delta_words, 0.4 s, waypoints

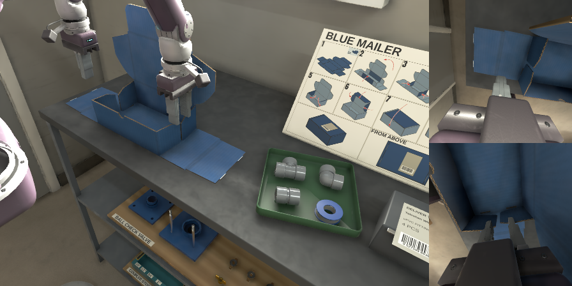R -73 419 645, 2 100 1, 58 -2 82, 34. L -354 388 803, 0 100 -1, 82 0 -58, 0. Base. Camera 505, 2 62 79, 100 -4 0

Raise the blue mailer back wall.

R left 2 down 15 near 2 tipnear 1 tipleft 1 open 2 L left 58 down 42 away 67 ccw 1 B500500500
